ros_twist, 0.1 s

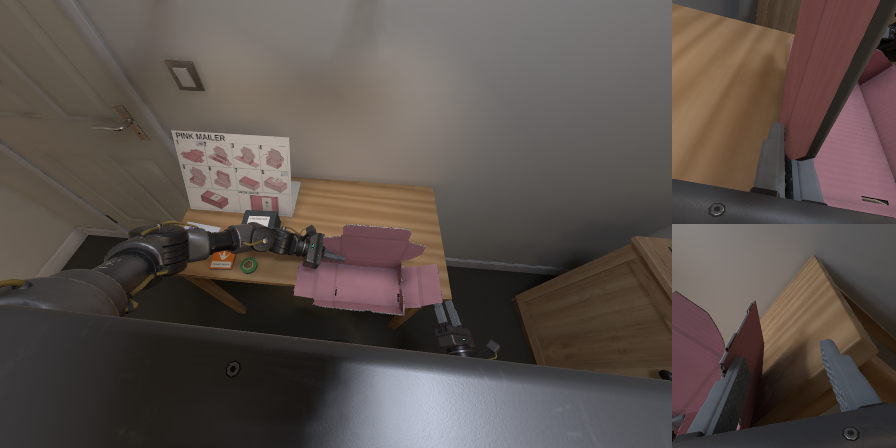R 340 -300 822, 98 17 -6, 10 -78 -62, 60. L 457 25 834, 0 -93 -36, -100 0 0, 2. Base. Head 6 57. Camera 119 7 1557, 54 6 -84, 10 -99 0

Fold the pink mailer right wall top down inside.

right_twist: {linear: {x: 0.006, y: 0.158, z: 0.068}, angular: {x: 0.89, y: 0.00, z: -0.22}}
right_gripper: {position: 0.063}
left_twist: {linear: {x: 0.000, y: 0.000, z: 0.000}, angular: {x: 0.00, y: 0.00, z: 0.00}}
left_gripper: {position: 0.000}
cmd_vel: {linear: {x: 0.000, y: 0.000}, angular: {z: 0.00}}
head: {pan: 0.00, tilt: 0.00}
